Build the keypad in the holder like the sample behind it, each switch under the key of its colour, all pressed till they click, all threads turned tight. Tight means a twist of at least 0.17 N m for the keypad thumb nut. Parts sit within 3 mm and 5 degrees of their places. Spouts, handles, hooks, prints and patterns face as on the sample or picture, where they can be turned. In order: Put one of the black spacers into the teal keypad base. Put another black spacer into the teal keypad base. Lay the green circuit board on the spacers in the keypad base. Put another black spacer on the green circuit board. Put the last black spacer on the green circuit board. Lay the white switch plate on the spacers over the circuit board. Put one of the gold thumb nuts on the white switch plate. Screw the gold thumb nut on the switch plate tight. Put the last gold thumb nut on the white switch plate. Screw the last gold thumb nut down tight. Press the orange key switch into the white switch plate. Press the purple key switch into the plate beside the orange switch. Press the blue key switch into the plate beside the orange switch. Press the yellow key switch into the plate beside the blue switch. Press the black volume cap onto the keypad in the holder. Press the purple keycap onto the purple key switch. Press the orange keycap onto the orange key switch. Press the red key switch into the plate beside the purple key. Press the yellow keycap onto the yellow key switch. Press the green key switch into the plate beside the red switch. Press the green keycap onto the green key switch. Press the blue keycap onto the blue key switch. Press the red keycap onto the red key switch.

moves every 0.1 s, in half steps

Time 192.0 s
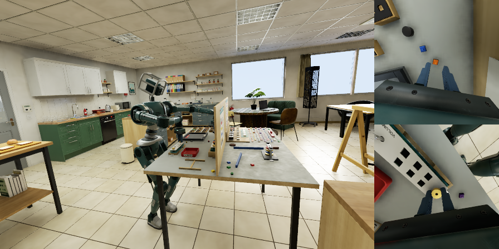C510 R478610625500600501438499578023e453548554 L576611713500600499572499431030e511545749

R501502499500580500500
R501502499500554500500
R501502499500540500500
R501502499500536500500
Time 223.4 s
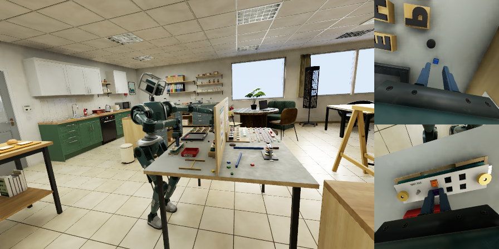C510 R473612599500600500529500596014e431551537 L574611725500600499594500466030e506545755

R500526500
hold
R500514500
R500504500
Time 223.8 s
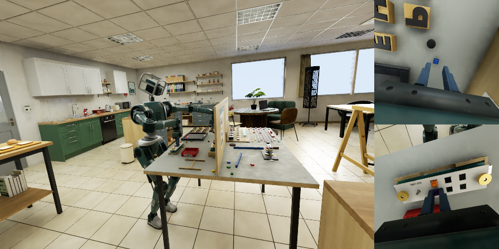C510 R473612599500600500529500596013e431551537 L574612725500600499594500466030e506545755

R500502500
hold
hold
hold
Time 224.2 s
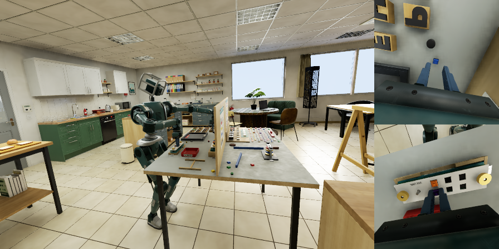C510 R473612599500600500529500596013e431551537 L574611725500600500594500466030e506545755

L499518504500498500500
L496534507500496500500
L495542506
L499536501
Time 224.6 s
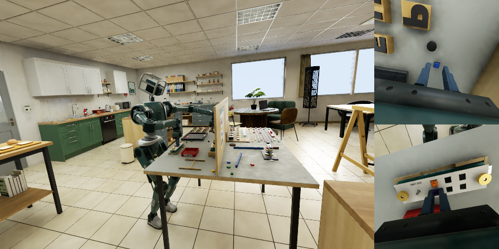C510 R473612599500600500529500596013e431551537 L573617726499600499595500468030e506546755

L500520500
hold
L500500500
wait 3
L500502500
hold
hold
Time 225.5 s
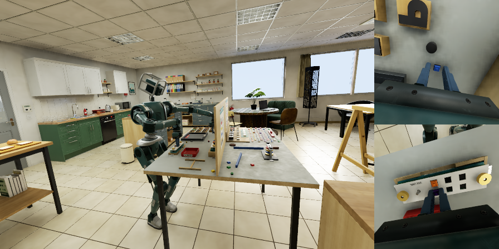C510 R473612599500600500529500596013e431551537 L573620725499600499595500468030e506547755

hold
R500502500500500500510 L500500500500500500480
R500502500500500500506
hold
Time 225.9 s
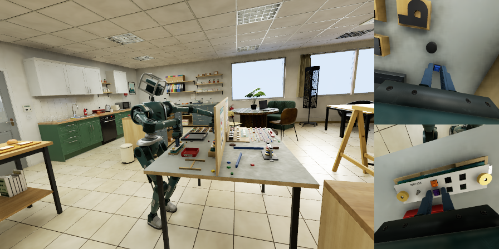C510 R473612599500600500529500596023e431551537 L573620725499600499595500468019e506547755

hold
hold
hold
R500492500 L500484500500502500495
R500476500 L499458499500506500504
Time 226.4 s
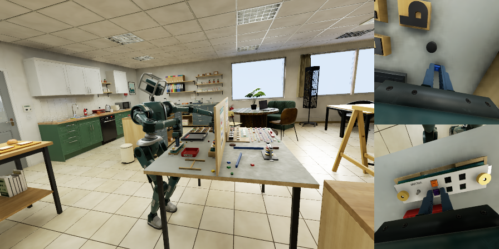C510 R473611599500600500529500596019e431551537 L573618725500600499594500467013e506547755

R494460489 L491432489500514500500
R483452468 L475418471500522500500
R471456443 L457426449500528500500
R460470422 L440452429500530500500
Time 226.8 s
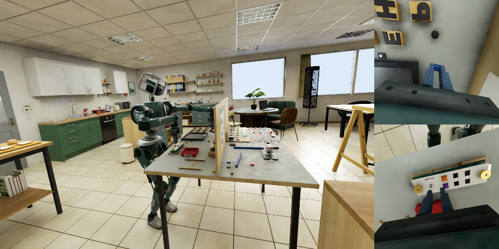C510 R469602591500600501529500596019e425546533 L567602718500600500588500452013e504543759

R455482410 L428478415499530501500
R455488407e393474472 L424494411499530501500
R455488410e393476481 L425500413499530501500e505496494
R457486411 L425502413500530500500
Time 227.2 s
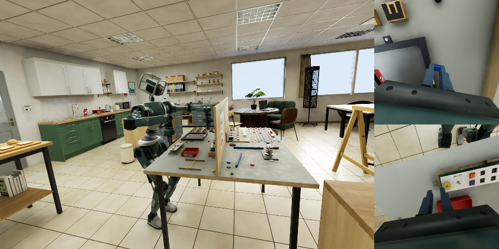C510 R460599571500600501529499596019e402542527 L551601701500600499575500434013e503542760

R458488418 L425500410500530500500
R466492431 L424502411499530501500
R478494456 L425500413499530501500
R491498481 L425502413500530500500
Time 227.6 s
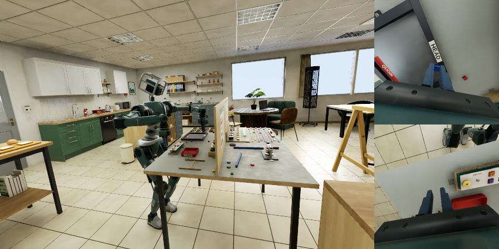C510 R453597559500600501529500596019e386540527 L535601682500600499559499419013e507543755

L424502411501532501500
L425500413500530503500e540508439
L425500413499530501500
L424500411500530500500
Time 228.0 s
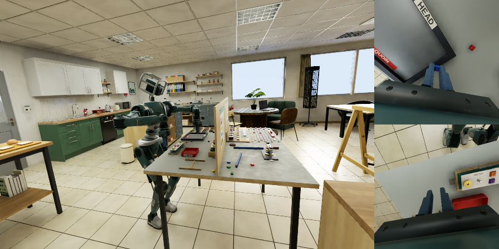C510 R453597559500600500529500596019e386540527 L519601664500600500539500408013e515546742

L425500413500530500500
L425500413500530500500
L425500413499530501500
L424500411499530501500
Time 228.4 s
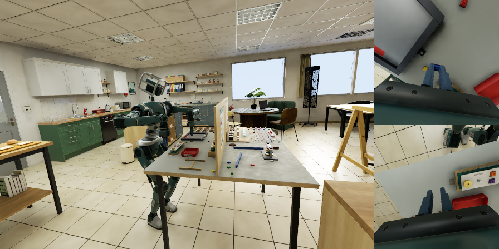C510 R453597559500600500529500596019e386540527 L503601646500600500518500402013e522549722

L424500411500530500500
L424500411500530500500e506502384
L425500413499532501500
L425500413499532501500
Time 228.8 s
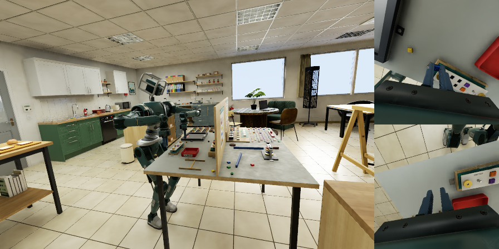C510 R453597559500600500529500596019e386540527 L487601628499600500496500400013e523550697

L425500413499530499500
L424500414499530499500
L433506422500528500500
L448516441499522501500
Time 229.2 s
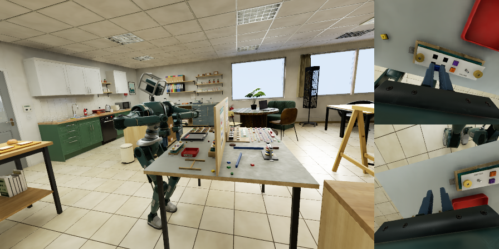C510 R453597559500600500529500596019e386540527 L472601612500600501475501403013e517551674

L467518462499514501500
L485512484
L497502497500502500500
hold
hold
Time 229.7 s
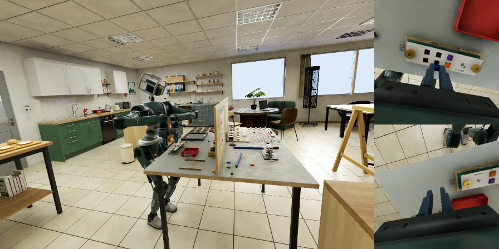C510 R453597559500600500529500596019e386540527 L469603608500600500471500404013e514552669

hold
L501512501
L501524501
L500530500500502500500
L501526499
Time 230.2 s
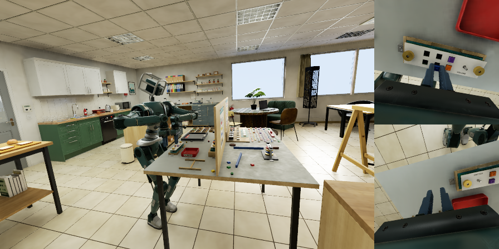C510 R453597559500600500529500596019e386540527 L469607608500600500470500404013e514554669

L500518500
L500514500
L500508500
hold
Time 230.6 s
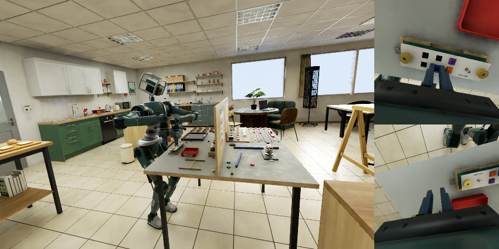C510 R453597559500600500529500596019e386540527 L469610608500600500470500405013e514555669

hold
L500508500500500500490
L500514500
L500522500
L501528501
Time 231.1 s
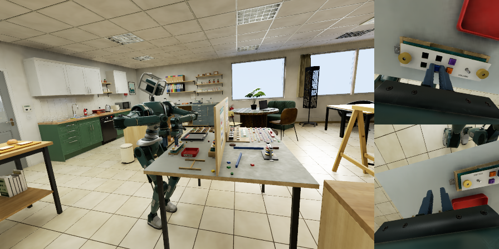C510 R453597559500600500529500596019e386540527 L469610608500600500470500405013e514555669

L501528501
L501526501
L501516501
L501504501
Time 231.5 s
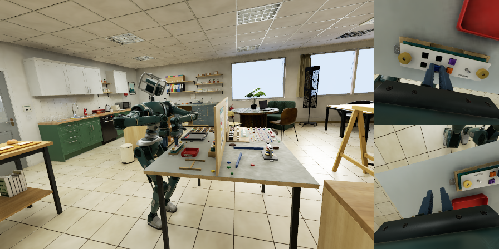C510 R453597559500600500529500596019e386540527 L469610608500600499470499405013e514555669

L500502500
hold
R500498500
hold
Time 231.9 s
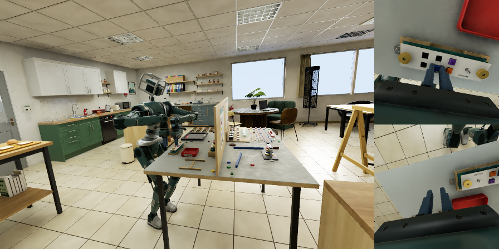C510 R453597559500600500529500596019e386540527 L469610608500600500470500405013e514555669

R500500500500500500511 L500502500500500500510
L500502500500500500507
hold
hold
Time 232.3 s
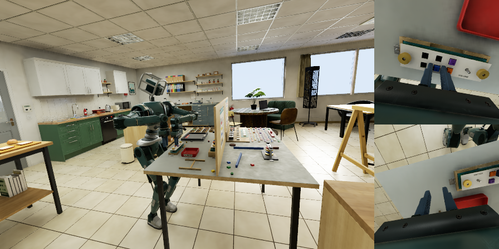C510 R453597559500600500529500596030e386540527 L469611608500600500470500405020e514555669

L500498500
L500486500
R502500504 L503470503
R510502525500498500500 L518458522500496500500
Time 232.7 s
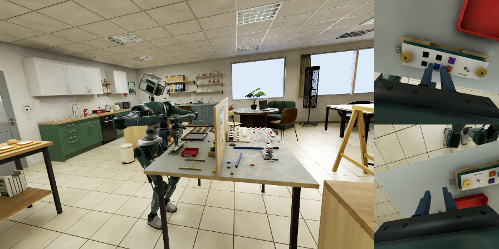C510 R453597559500600500529500596030e386540527 L469609608500600500470500405020e514554669

R520506549500494500500 L536456547500490500500
R530508574500492500500 L553472573500488500500
R536510590500490500500e599506504 L562490587500488500500
R540510599500488500500e614508512 L568498592500488500500
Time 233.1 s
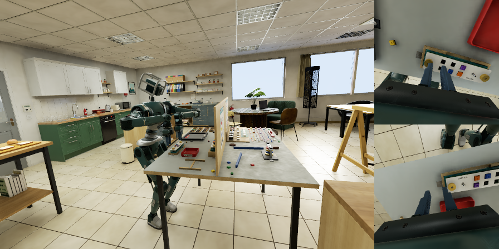C510 R459598573500600500524500597030e400542526 L479602622500600500477500403020e521550685

R540510602500488500500 L568500595500488500500
R538512600500490500500 L566500593501490501500
R540512602500490500500 L566498593501490501500
R541512603500488500500 L568500592500488500500
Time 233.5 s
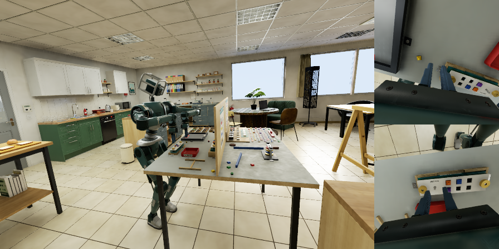C510 R467601594499600500516500599030e425545533 L493601641499600499485499401020e524549710

R540510602500488500500 L566500593500488500500
R540510599501488499500 L566500593501488499500
R541510600501488499500 L566500593503488500500
R540510602501488499500 L568500592500488500500
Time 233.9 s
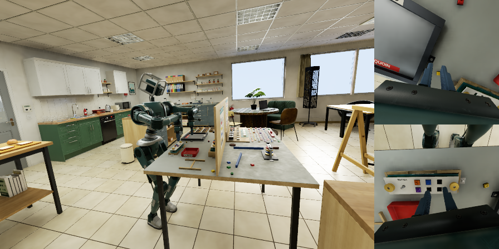C510 R475603613500600500508500600030e447548547 L506601658500600499493499400020e518547735

R540510602500488500500 L568500592500488500500
R540512602500490500500 L568500595501488499500
R540512602500490500500 L566500593501488499500
R538514597501488499500 L565500592500488500500
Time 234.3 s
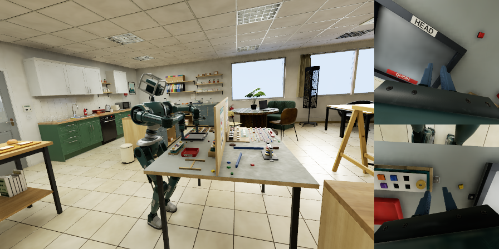C510 R485605637499600500499500600030e461550566 L522601679500600499502499400020e508544754

R538518595501488499500 L566498593500488500500
R530528571501490499500 L568498595500490500500
R519536547501492499500 L566500593503490500500
R508528521 L566500593503488500500
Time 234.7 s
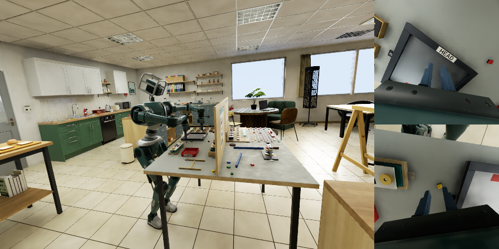C510 R491611652499600500492500600030e467553581 L536601698499600499510499401020e498541764

R505510507 L566500593501488499500
L565500592500488500500
L563498588500488500500e486490512
L556498575501490499500e492492506
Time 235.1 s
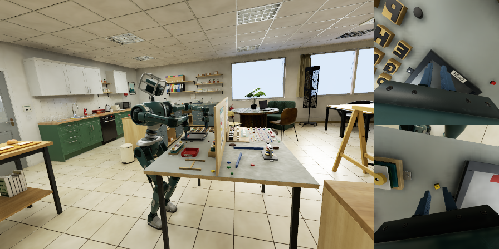C510 R491612653500600500491500600030e468553582 L550601717499600499519499402020e494540768

L544500559501492499500e499496501
L524502533e500498503
L509500511
hold
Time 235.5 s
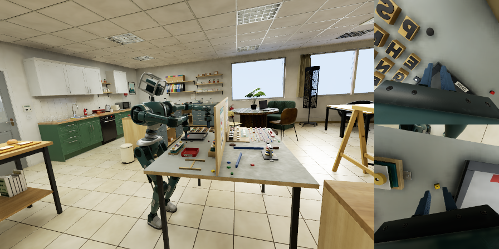C510 R491612653500600500491500600030e468553582 L556601725500600499522499403020e494539768

hold
hold
R499518501
R497536503500498500500
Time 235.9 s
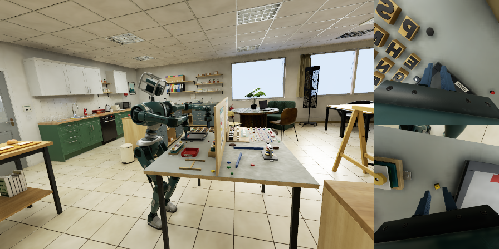C510 R491612653500600500491500600030e467554582 L556601725500600500522500403020e494539768

R497542503
R501534501
R500520500
R500508500
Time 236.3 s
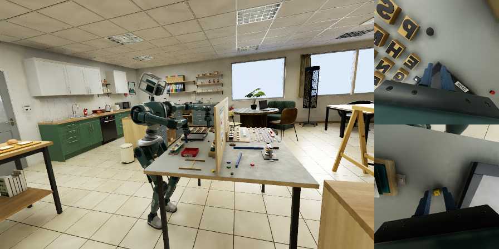C510 R491620653500600500490500600030e467557583 L556601725500600500522500403020e494539768

hold
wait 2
R500498500
hold
hold
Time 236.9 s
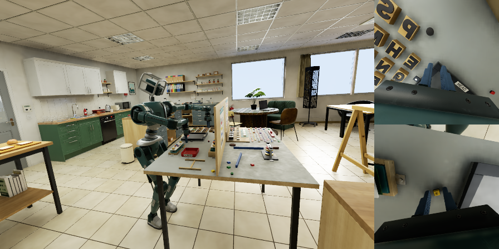C510 R491620653500600500490500600030e467557583 L556601725500600500522500403020e494539768

hold
R500500500500500500480 L500500500500500500516
hold
hold
hold
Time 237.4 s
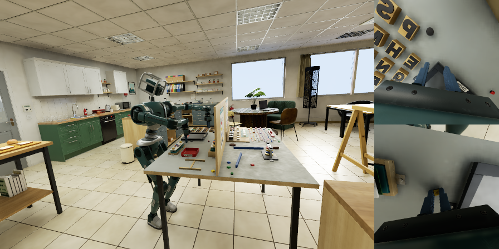C510 R491620653500600500490500600014e467557583 L556601725500600500522500403036e494539768

hold
hold
R500486500500502500496 L513504509
R499462499500504500500 L532510524
R495438490500508500500 L553518540
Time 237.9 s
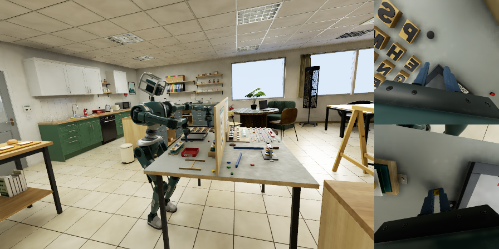C510 R491617653500600500492500600013e467556582 L559602727500600500522500403036e495539767

R488424475499514501500 L569526552
R477428451499520501500 L566534552
R464448429500522500500 L548542539
R457472414500522500500 L528538523
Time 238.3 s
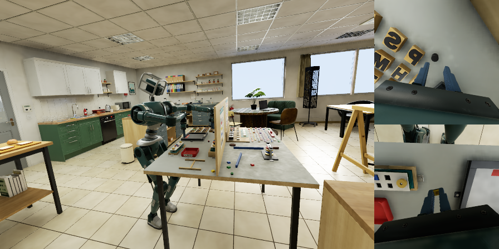C510 R487604647500600500502500600013e465549572 L570608736499600499523499403036e501542761

R455490407501522501500 L513520507
R455498407500522503500
R454502409499522501500 L500500500
R461508421499518501500
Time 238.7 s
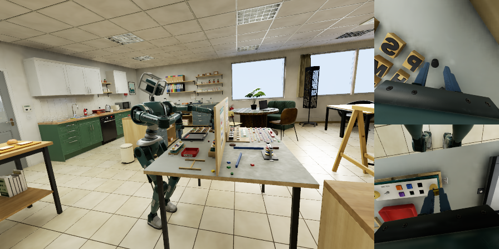C510 R477601625500600501520499598013e453549554 L573611737500600499522499403036e502543760

R469516439499516501500
R481518461499512501500
R492510482
hold
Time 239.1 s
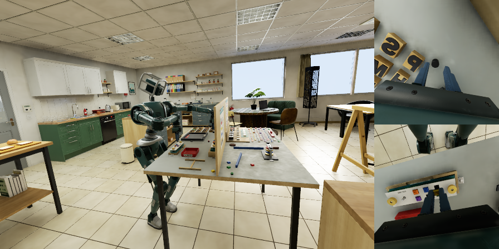C510 R472604616499600500529500596013e445550546 L573611737500600499522499403036e502543760

hold
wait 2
R500512500
R501524501501500499500
R500530500
